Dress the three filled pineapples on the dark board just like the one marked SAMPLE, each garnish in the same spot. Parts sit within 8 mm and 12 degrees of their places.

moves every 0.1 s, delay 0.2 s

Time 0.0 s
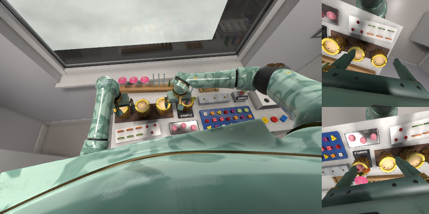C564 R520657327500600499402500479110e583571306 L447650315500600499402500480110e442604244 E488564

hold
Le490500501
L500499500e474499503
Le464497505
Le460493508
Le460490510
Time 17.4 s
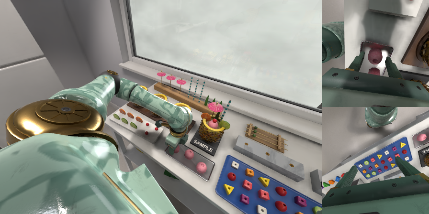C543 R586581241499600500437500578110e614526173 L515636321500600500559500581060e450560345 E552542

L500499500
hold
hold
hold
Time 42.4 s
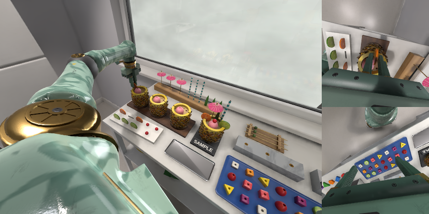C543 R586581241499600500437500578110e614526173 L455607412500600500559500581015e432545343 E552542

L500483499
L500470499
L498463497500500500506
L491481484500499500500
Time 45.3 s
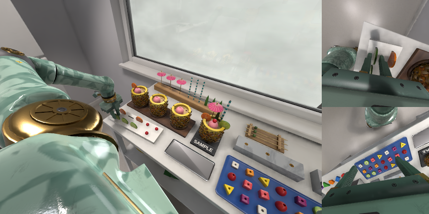C543 R586581241499600500437500578110e614526173 L432633369500600500551500586021e401533321 E552542

L500499499500500500478
hold
L499500500
hold
hold
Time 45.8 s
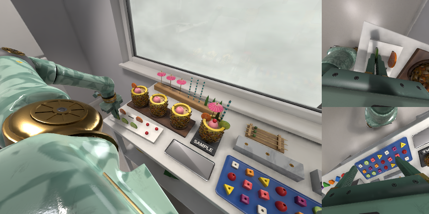C543 R586581241499600500437500578110e614526173 L432633369500600500551500586003e401533321 E552542

hold
L500491500e496501495
L500480500
L503465502
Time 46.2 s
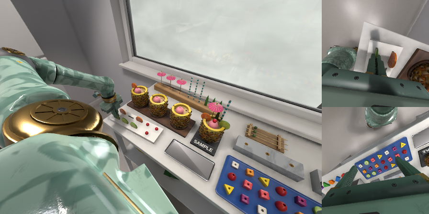C543 R586581241499600500437500578110e614526173 L432631369500600500551500586003e400533320 E552542

L508454505
L517453512499501500500
L526458519499502500500
L535466526500503500500
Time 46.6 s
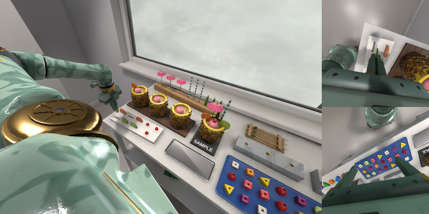C543 R586581241499600500437500578110e614526174 L434616371500600501551500586003e398530316 E552542

L540473530500503500500
L543478531500503500500
L543481532500503500500
L543486531500503500500
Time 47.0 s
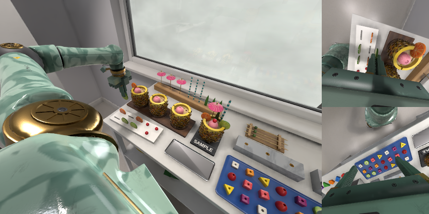C543 R586581241499600500437500578110e614526173 L452601384500600500555501583003e408534328 E552542

L540494529501503500500
L530503522
L518508513501501500500
L507506506
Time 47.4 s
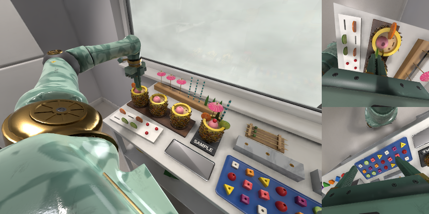C543 R586581241499600500437500578110e613526173 L468598396499600499558501581003e424542340 E552542

hold
L500500500
hold
hold
hold
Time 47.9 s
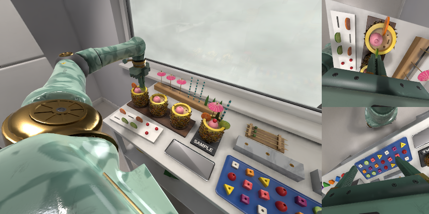C543 R586581241499600500437500578110e613526173 L470600398500600500559500581003e426543341 E552542

L502503502
L505506504e506498503
L504509503e505499502
L502509501
L500507499
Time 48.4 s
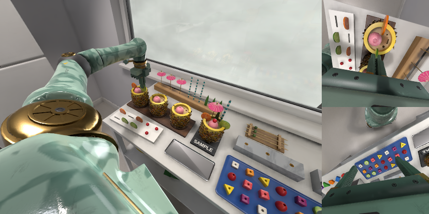C543 R586581241499600500437500578110e613526173 L472602399500600500559500581003e428543342 E552542

hold
hold
hold
hold
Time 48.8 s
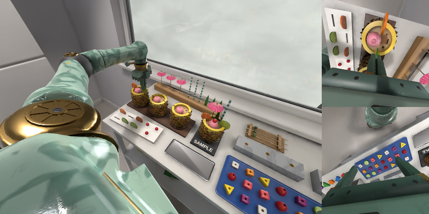C543 R586581241499600500437500578110e614526173 L472605399500600500559500581003e428543342 E552542

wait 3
L500503500
L499507500500500500513
L500506499
L500502499
hold
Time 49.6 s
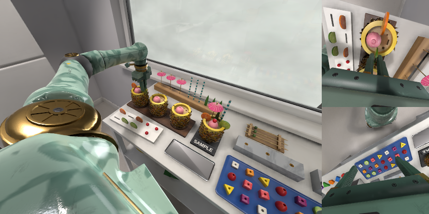C543 R586581241499600500437500578110e614526173 L472607399500600500559500581016e428544342 E552542

hold
hold
L499492500
L499482500
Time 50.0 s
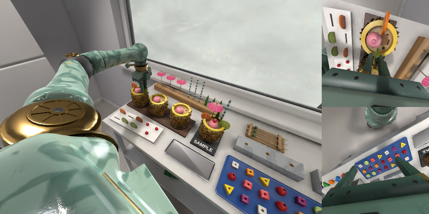C543 R586581241499600500437500578110e614526173 L472607399500600500559500581016e428544342 E552542

L500468499
L500463496500499500506
L497485483500498500500
L495514468500498500500
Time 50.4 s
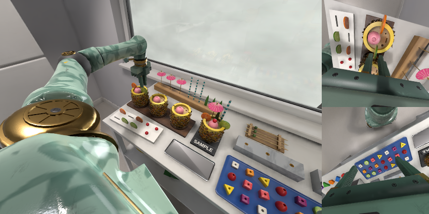C543 R586581241499600500437500578110e614526173 L472595399500600500558500581017e427542341 E552542

L493530461500498500500
L493534460499497500500
L494536460499497500500
L494536460499497499500
